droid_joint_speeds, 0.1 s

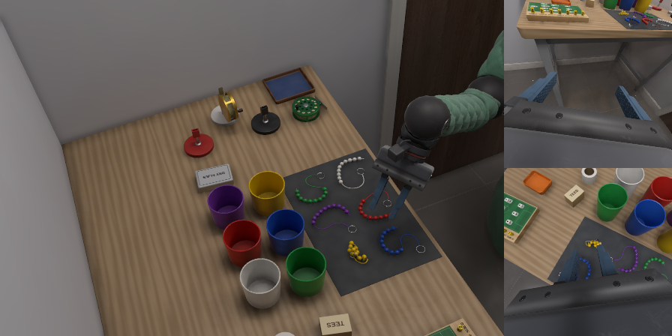R joints 42 -15 -21 84 1 -88 170, 942 162 934, 59 25 -77, 55 -82 16, 34. L joints -6 14 34 120 64 -73 132, 624 508 802, 82 -39 -41, -45 -89 -7, 110. Torso joints 633. Camera 1430 802 1972, -21 -63 -75, -90 42 -10

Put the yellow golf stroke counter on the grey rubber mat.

[0.00, 0.00, 0.01, 0.05, 0.00, -0.06, -0.01, 0.70, 0.00, 0.00, 0.00, 0.00, 0.00, 0.00, 0.00, 0.00, 0.001]
